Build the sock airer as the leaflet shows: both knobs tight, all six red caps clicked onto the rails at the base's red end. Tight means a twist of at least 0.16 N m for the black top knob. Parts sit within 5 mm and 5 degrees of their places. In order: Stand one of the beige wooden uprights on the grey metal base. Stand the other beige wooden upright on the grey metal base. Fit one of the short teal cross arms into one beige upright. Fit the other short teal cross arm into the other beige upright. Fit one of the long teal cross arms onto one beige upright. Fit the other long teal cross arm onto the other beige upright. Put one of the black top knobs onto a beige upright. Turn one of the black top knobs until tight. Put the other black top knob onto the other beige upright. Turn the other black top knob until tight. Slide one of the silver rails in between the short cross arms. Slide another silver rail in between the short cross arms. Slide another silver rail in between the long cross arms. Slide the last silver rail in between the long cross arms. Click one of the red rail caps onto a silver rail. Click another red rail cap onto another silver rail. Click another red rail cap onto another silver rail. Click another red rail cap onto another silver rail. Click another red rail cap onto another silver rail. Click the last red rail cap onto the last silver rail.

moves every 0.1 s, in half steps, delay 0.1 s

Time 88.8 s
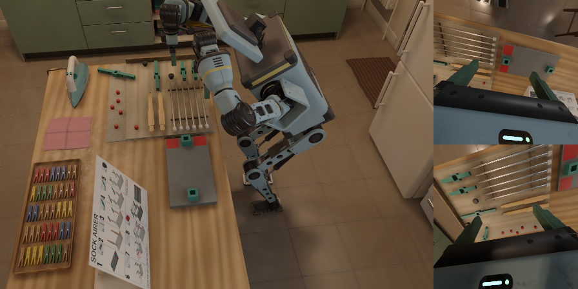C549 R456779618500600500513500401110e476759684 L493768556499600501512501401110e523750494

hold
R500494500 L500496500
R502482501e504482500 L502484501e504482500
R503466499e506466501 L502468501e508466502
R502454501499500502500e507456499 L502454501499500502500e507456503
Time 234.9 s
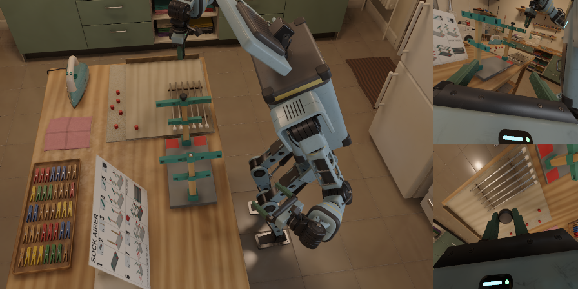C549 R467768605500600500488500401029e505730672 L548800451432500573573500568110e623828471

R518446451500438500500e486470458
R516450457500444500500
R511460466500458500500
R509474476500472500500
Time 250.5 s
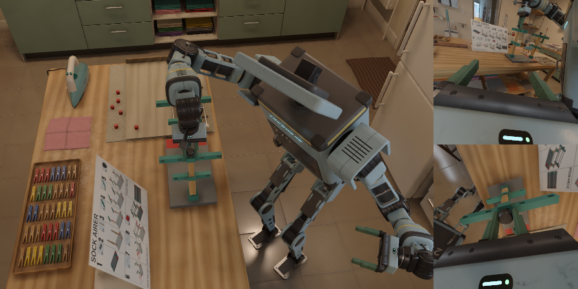C549 R482775474500600501400500501029e473726551 L618800403405500530530500595110e674829457

R500500500501612503500e514472502
R500500500501612503500
R500500500501612503500
R498500499501614503500
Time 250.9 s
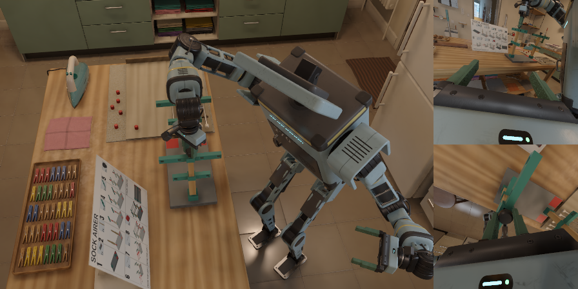C549 R482775474500600501434499575029e475721551 L618800403405500530530500595110e673829457

R498500499499612502500e518470499
R500500500499610502500
R500500500499612502500
R500500500500614500500
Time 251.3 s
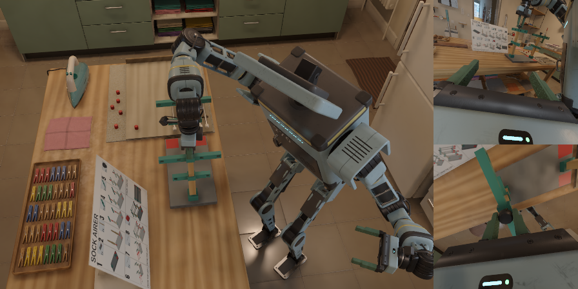C549 R482775474500600501511499599029e479715551 L618800403405500530530500595110e673828457

R500500500500612500500e521470497
R500500500499598502500
R500500500499556502500
R498500499500518500500
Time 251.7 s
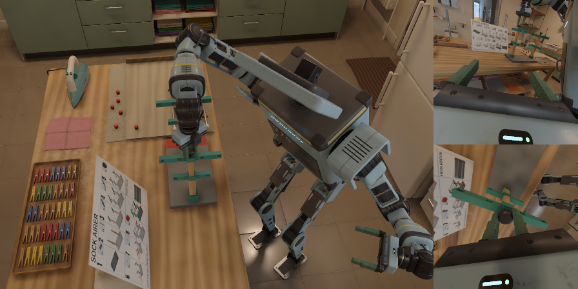C549 R482775474500600502579499561029e483710551 L618800403405500530530500595110e673828457

hold
hold
R500500500499500502500
R500500500499500502514
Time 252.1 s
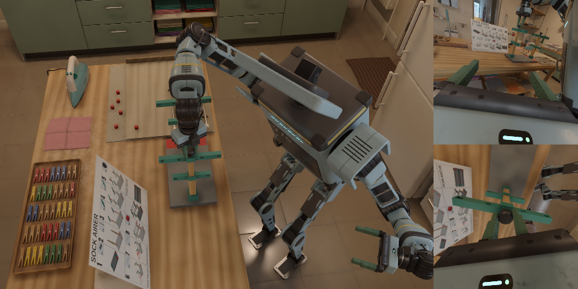C549 R482775474500600502584499555029e483709550 L618800403405500530530500595110e673828457

R500500500499500502511
hold
R500500500500500500500
R500500500500488500500e490512502
